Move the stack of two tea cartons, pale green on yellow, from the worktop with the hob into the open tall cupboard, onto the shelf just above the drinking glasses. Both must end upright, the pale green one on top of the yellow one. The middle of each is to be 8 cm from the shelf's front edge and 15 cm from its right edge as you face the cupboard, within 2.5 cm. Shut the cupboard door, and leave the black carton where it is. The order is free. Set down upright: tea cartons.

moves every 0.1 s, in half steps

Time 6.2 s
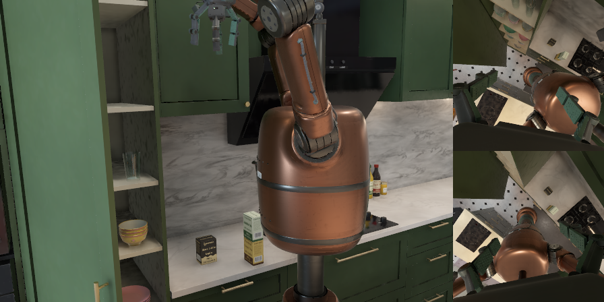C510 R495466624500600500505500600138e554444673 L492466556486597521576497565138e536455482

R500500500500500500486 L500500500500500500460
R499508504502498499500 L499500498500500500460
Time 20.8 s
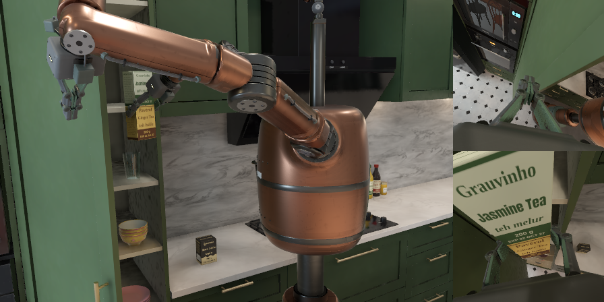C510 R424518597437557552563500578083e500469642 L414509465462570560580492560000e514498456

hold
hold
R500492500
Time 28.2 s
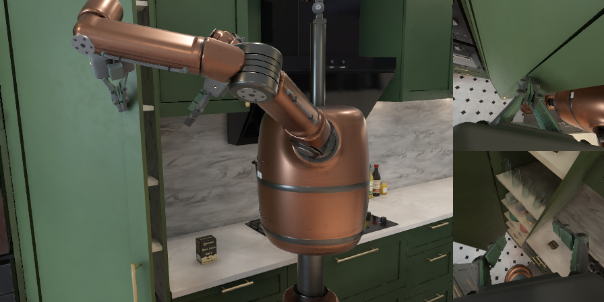C510 R470522589438573530504465594114e510460655 L431507513493573568592478533000e516492457

R521508499 L539498608495510495500e501476515
L535498609495508495500e495476519
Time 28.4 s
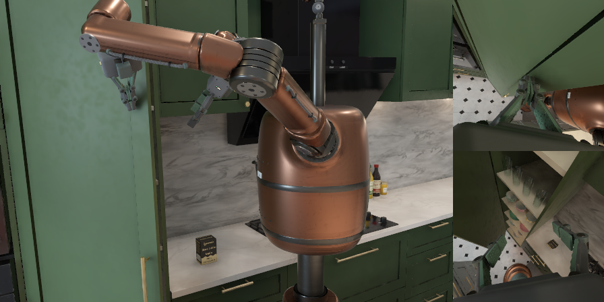C510 R472523589438573530503465593114e510460655 L434507523496575566592477531000e516490459

L529498610497508497500e488482522
L525498607499508498500e484482525
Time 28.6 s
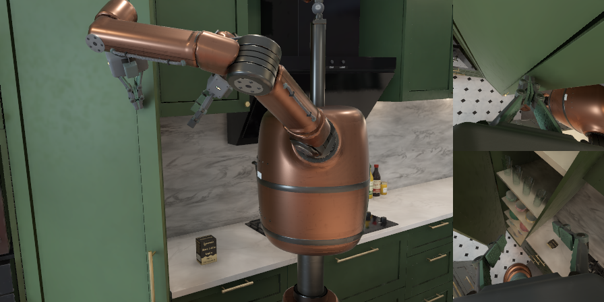C510 R471523588439573530503465593114e511460655 L437507533499576565593477529000e515488460

L520498604499506498500
L517498601500504500500
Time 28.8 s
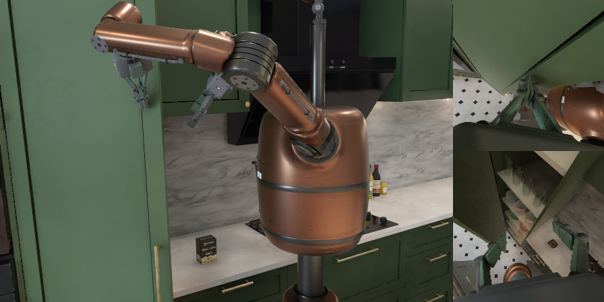C510 R471523588439573530503465594114e510460655 L439507542501576565593476527000e514486463

R501500502 L511498597500504500500
L508500593
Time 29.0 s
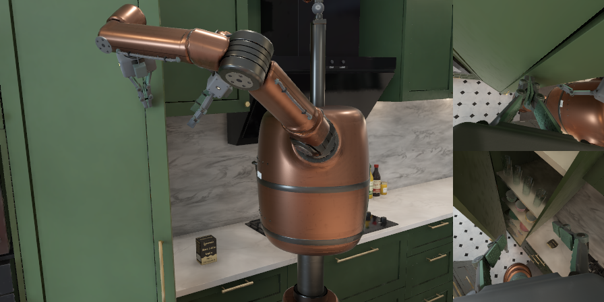C510 R472523589439573530503465593114e510460655 L440507551501576564594477526000e511485466

L503500589502502500500e475482535
L501500587
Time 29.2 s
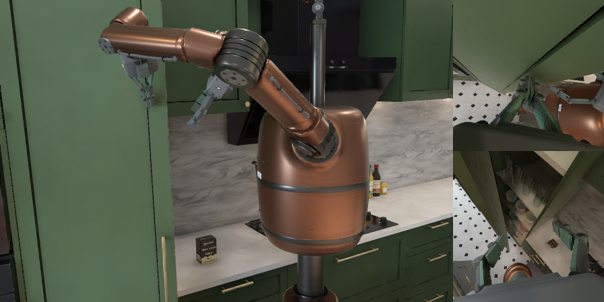C510 R472523589439573530503465594114e510460655 L440507559502576565594476525000e509484469

L500500584501500502500
L497498580501500502500
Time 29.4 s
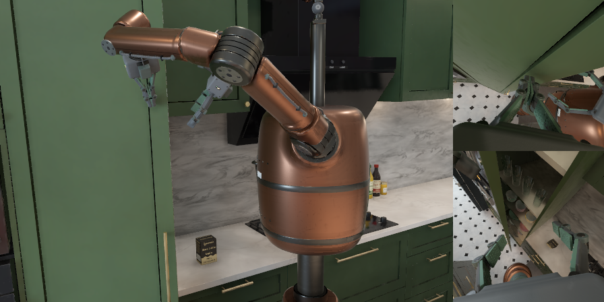C510 R472523589439573530503465594114e510460655 L440507567501576565594477525000e507482472

L496498575501500502500
L493500572503500503500
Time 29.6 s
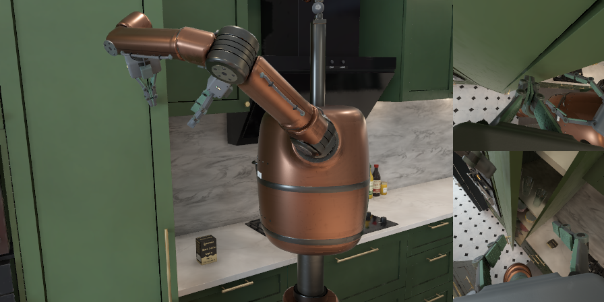C510 R472523589439573530503465594114e510460655 L439507574501576565594477525000e504481476

L491500570e479490536
L490500567503500503500e480488538
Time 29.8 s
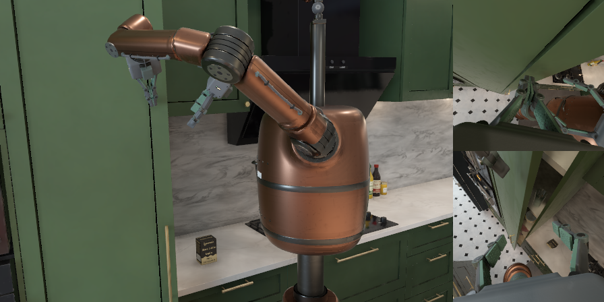C510 R471523589439573530503465593114e510460655 L438507580501575566594478525000e502481479

L488498565503498503500
L489500563503498503500
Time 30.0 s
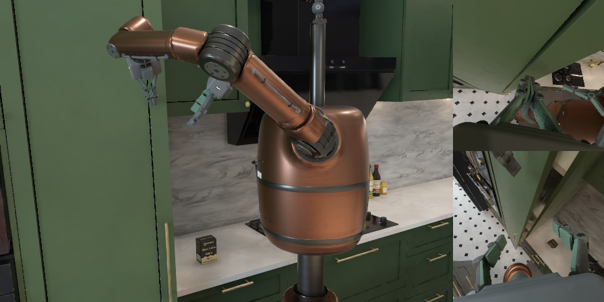C510 R472523589439573530503465593114e510460655 L437507586500575566594478525000e500479483

L488500559503498505500
L486500556
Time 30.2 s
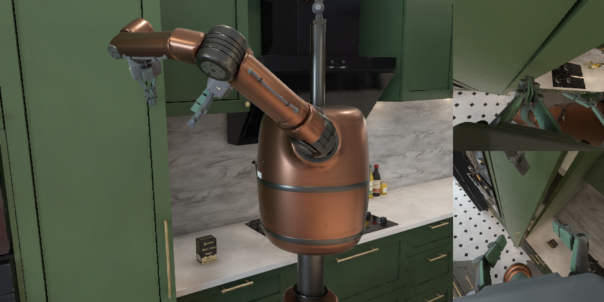C510 R472523589439573530503465594114e510460655 L436507591499574567595479525000e498479486

L485500552503498503500
L485498552503498503500
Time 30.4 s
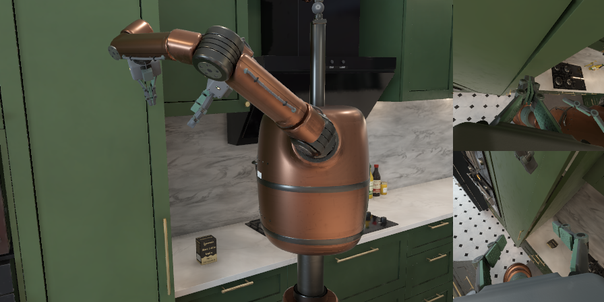C510 R472523589439573530503465594114e510460655 L434507596498574567595480526000e496479490

L484500550503498503500
L486500548503498503500
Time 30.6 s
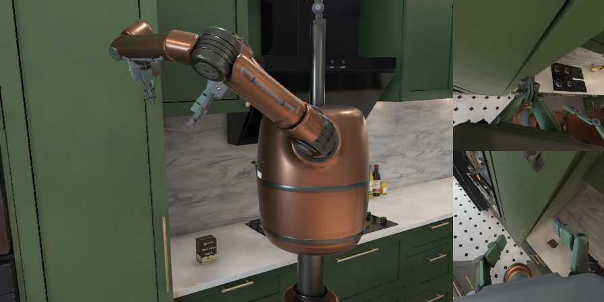C510 R472523589439573530503465594114e510460655 L433507601497573568595480526000e494479493

L483500543503496503500
L486500542503498503500
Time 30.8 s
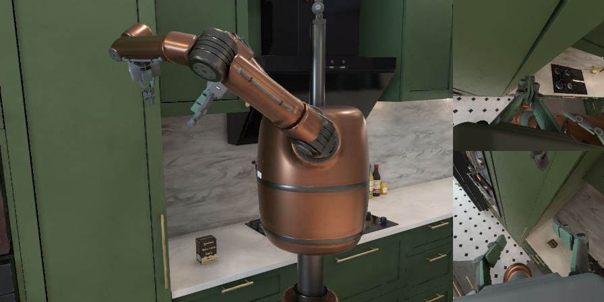C510 R472523589439573530503465594114e510460655 L432507605496573569594481526000e493479496

L484500539503498503500e490496533
L484500539503498503500
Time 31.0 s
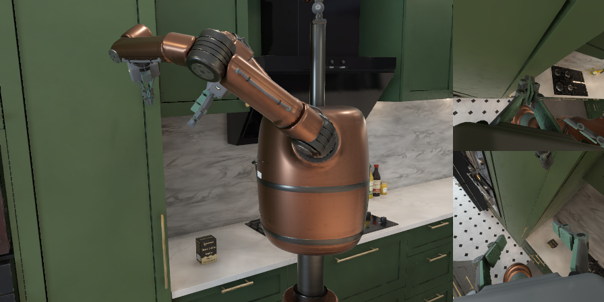C510 R471523589439573530503465593114e510460655 L430508608495572569595481526000e492479499

L486500534
L489498528501498502500
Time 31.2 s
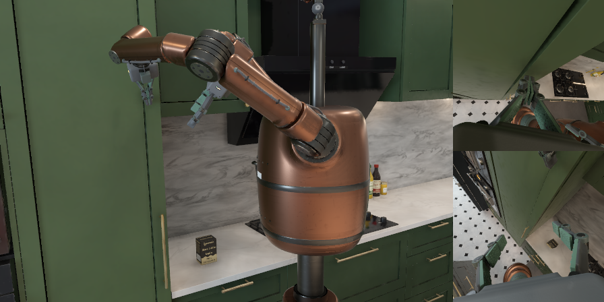C510 R472523589439573530503465593114e510460655 L429508611494572570595481527000e491479502

L494498517
hold
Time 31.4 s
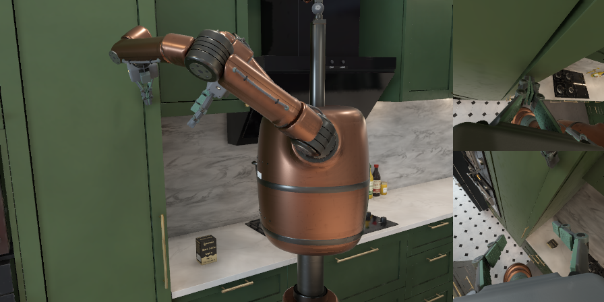C510 R472523589439573530503465594114e511460655 L428508613494572570594482527000e490479503

hold
hold
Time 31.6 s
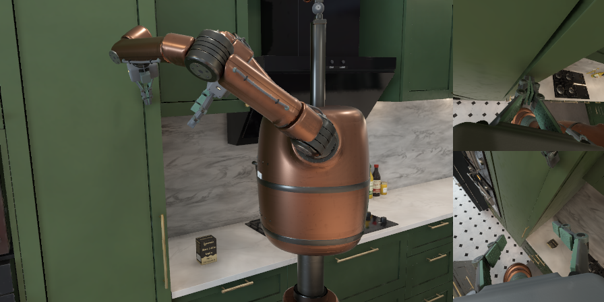C510 R472523589439573530503465594114e510460655 L428507613494571570594482527000e490479503

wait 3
L503498495
L508496483500500500540
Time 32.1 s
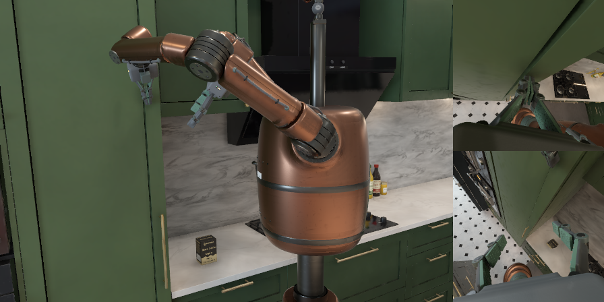C510 R472523589439573530503465594114e510460655 L428507613493571570594482527000e490479503

L515492465500500500540
L524486444500500500540
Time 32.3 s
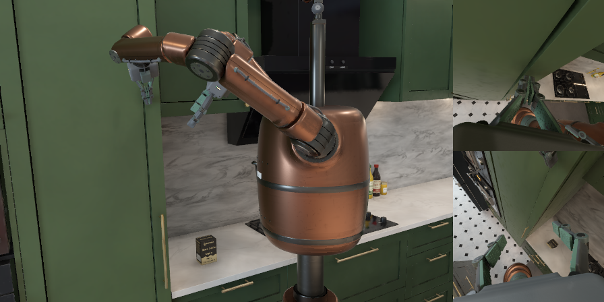C510 R471523589439573530503465594114e510460655 L429507611493571570594482527000e491479500

L533480424500500500540
L538478412500500500540
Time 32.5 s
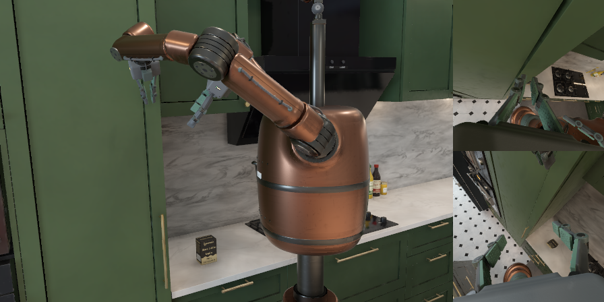C510 R471523589439573530503465594114e510460655 L432505604493571570594482528018e494478495

L537480414500500500540
L532482428500502500540e539496444
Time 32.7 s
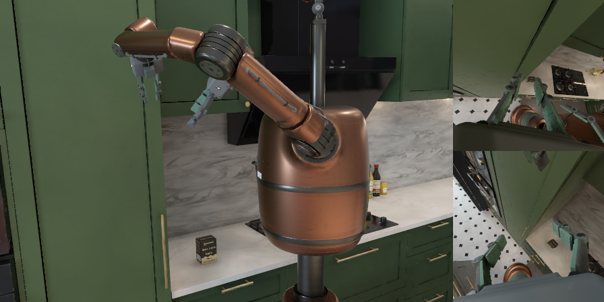C510 R472523589439573530503465594114e510460655 L434504598493571570594482528032e498478487

L523488450498502500534
L513492470
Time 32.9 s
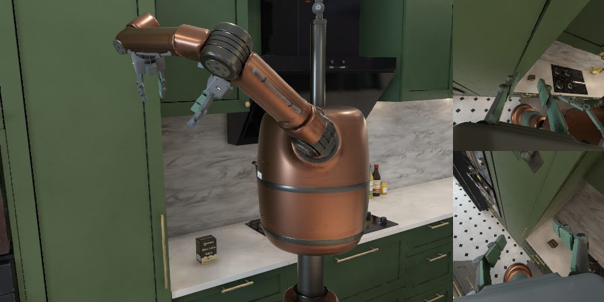C510 R472523588439573530503465594114e510460655 L438502590493571570595483527054e502478483

L507496487
hold
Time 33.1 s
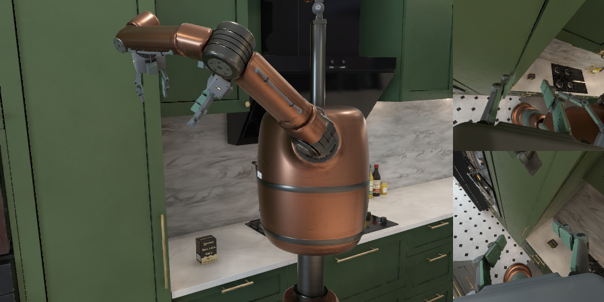C510 R472523589439573530503465594114e510460655 L438502588493571570595483527070e502478482

hold
hold
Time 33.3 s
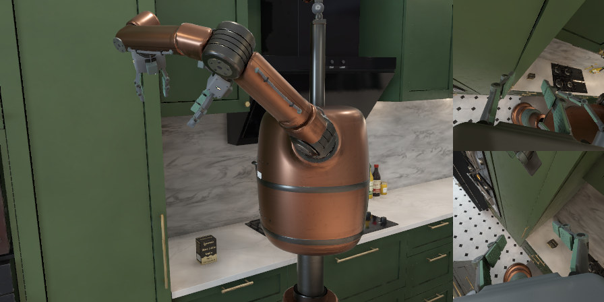C510 R471523589439573530503465594114e510460655 L438501588493571570595482527070e502478482

hold
hold
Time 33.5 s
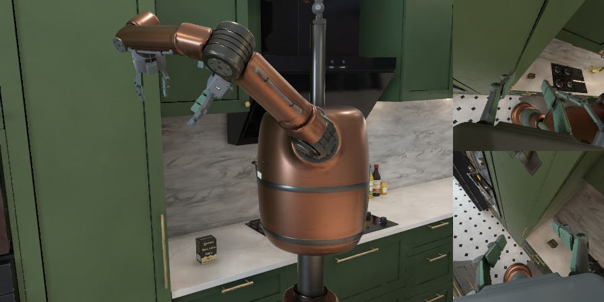C510 R472523589439573530503465594114e510460655 L438501588493571570595482527070e502478482

hold
hold
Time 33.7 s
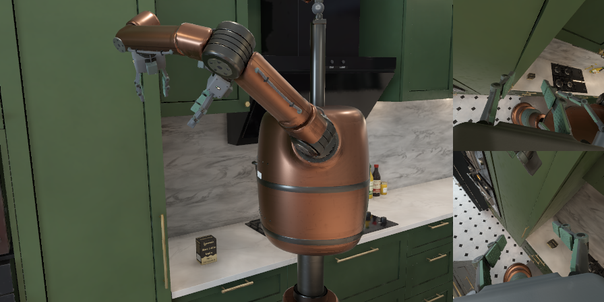C510 R472523589439573530503465594114e510460655 L438501588493572570595482527070e502478482

hold
hold
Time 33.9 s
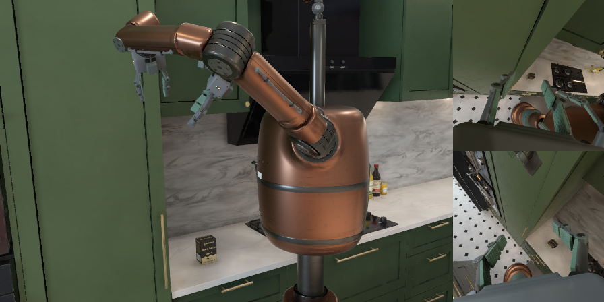C510 R472523589439573530503465594114e510460655 L438501588493572570595482527070e502478482

hold
hold
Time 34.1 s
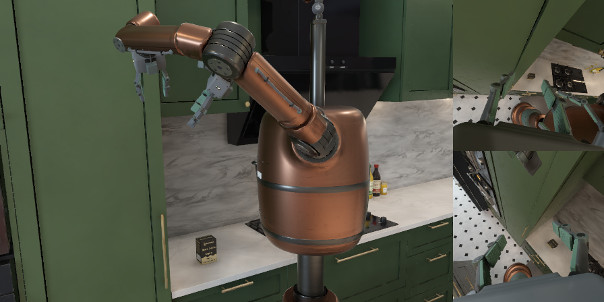C510 R472523589439573530503465594114e510460655 L438501588493572570595482527070e502478482

done
